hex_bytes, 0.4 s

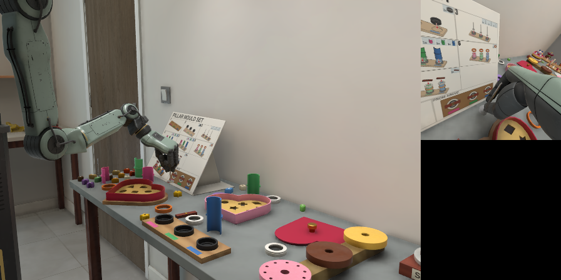R -159 369 1464, 12 96 23, 94 -4 -33, 0, tips 19 44 148, 22 65 150, 8 52 86, -13 49 76. Base. Camera 1262, 0 17 98, 100 1 0

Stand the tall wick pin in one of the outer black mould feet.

5E6B9F5E7821806793FFF800800800800800800800800800800800800800800800
